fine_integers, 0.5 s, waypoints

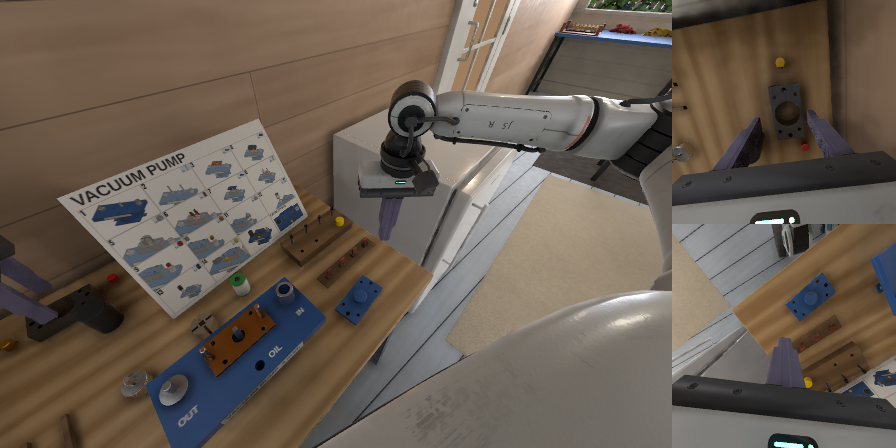R 418 -278 918, 0 0 -100, 38 92 0, 0. L 597 400 855, -1 0 -100, 94 35 -1, 78. Base. Camera 143 -34 1310, 63 -29 -72, -42 -91 0
41813,-27804,91790,6109,30808,70,0,59739,39969,85462,-17914,-25680,62,7824,0,0,0

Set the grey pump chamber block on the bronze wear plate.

41792,-27817,91788,6110,30814,76,30,60372,40143,79943,-17966,-25796,-23,7824,-21,-6,0
